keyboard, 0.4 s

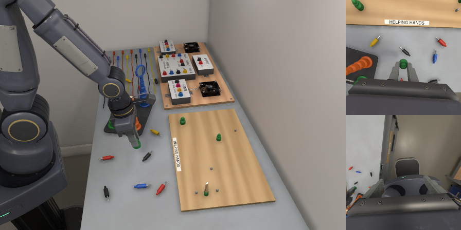R -434 347 240, 0 100 0, -90 0 -44, 110. L -141 589 579, 14 99 1, 4 0 -100, 20. Base. Camera 671, -2 64 76, 100 3 0

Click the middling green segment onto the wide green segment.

L> a57 r12 w69 x20
